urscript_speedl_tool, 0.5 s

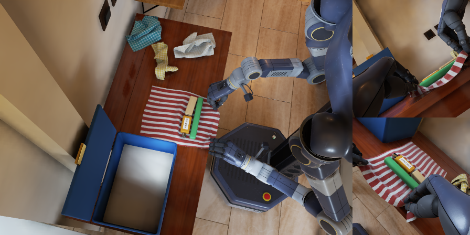R 191 1193 532, 2 98 -17, -99 0 -12, 0, tips 14 42 125, 22 52 126, 2 48 125, -12 47 121, -27 49 110. L 172 1198 371, -76 51 40, 45 86 -24, 0, tips 16 -46 125, 23 -55 127, 3 -45 124, -12 -44 119, -28 -49 109. Base. Camera 1233, 2 93 37, 100 -2 0

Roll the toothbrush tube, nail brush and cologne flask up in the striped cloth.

speedl(in_tool([-0.005, 0.018, -0.027, 0.00, 0.00, 0.00]), a=5) # right
rq_move(255) # right
set_thumb([0.000, 0.000, 0.000]) # right
set_index([0.000, 0.000, 0.000]) # right
set_middle([0.000, 0.000, 0.000]) # right
set_ring([0.000, 0.000, 0.000]) # right
set_little([0.000, 0.000, 0.000]) # right
speedl(in_tool([-0.003, -0.039, 0.006, -0.36, 0.00, 0.00]), a=5) # left
rq_move(255) # left
set_thumb([0.000, 0.000, 0.000]) # left
set_index([0.000, 0.000, 0.000]) # left
set_middle([0.000, 0.000, 0.000]) # left
set_ring([0.000, 0.000, 0.000]) # left
set_little([0.000, 0.000, 0.000]) # left
set_base([0.000, 0.000, 0.000])
